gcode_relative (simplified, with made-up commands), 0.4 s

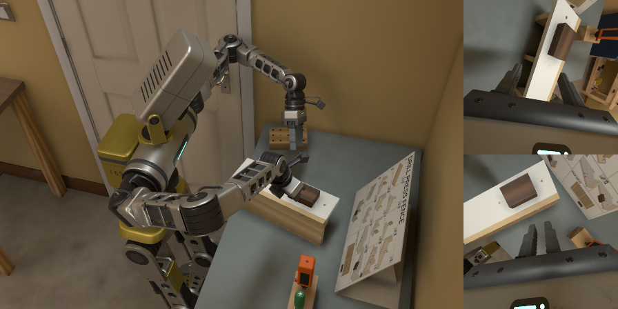R 443 20 274, 24 30 -92, 87 -50 6, 15. L 403 271 231, 18 -56 -81, -13 -83 54, 66. Base. Camera 598 -909 1445, -24 65 -73, 96 29 -5

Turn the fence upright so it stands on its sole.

T1 G91 G1 X-17.8 Y-94.3 Z15.7 A-0.2 B0.4 C-6.4 S31.1
T2 G91 G1 X2.0 Y10.1 Z-38.4 A-14.6 B4.8 C-6.1 S45.9
